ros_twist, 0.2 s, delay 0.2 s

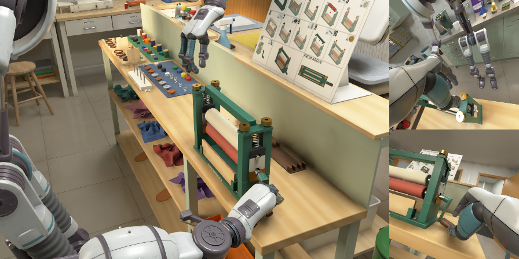R 523 -340 33, 63 43 -64, 71 2 71, 17, tips 22 31 153, 23 83 155, 9 54 85. L 504 46 295, 0 0 -100, 84 54 0, 32, tips 22 -32 153, 34 -84 155, 9 -84 155. Base. Camera 77 -1001 672, 32 82 -47, 92 -38 -4

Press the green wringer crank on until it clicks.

right_twist: {linear: {x: -0.039, y: -0.009, z: 0.021}, angular: {x: 0.00, y: 0.00, z: 0.00}}
right_gripper: {position: 0.019}
right_thumb: {thumb_x: 0.002, thumb_y: -0.006, thumb_z: 0.000}
right_index: {index_x: 0.000, index_y: 0.006, index_z: 0.000}
right_middle: {middle_x: 0.000, middle_y: -0.002, middle_z: 0.005}
left_twist: {linear: {x: 0.000, y: 0.000, z: 0.000}, angular: {x: 0.00, y: 0.00, z: 0.00}}
left_gripper: {position: 0.032}
left_thumb: {thumb_x: 0.000, thumb_y: 0.000, thumb_z: 0.000}
left_index: {index_x: 0.000, index_y: 0.000, index_z: 0.000}
left_middle: {middle_x: 0.000, middle_y: 0.000, middle_z: 0.000}
cmd_vel: {linear: {x: 0.000, y: 0.000}, angular: {z: 0.00}}
